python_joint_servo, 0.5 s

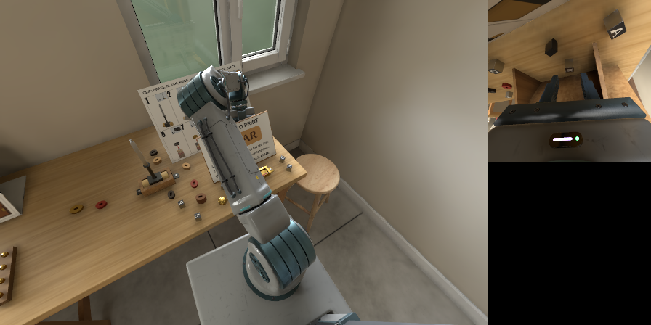R joints -10 59 -44 76 26 95 -25, 528 -132 64, -59 11 -80, -20 -98 0, 40. Torso joints 453. Camera -8 118 667, 55 -26 -79, -42 -91 0
arm.servo_j([-0.173, 1.032, -0.774, 1.334, 0.447, 1.650, -0.445])
arm.gripper.move(0.040)
torso.move(0.453)

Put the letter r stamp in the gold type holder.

arm.servo_j([-0.153, 1.069, -0.760, 1.271, 0.430, 1.709, -0.445])
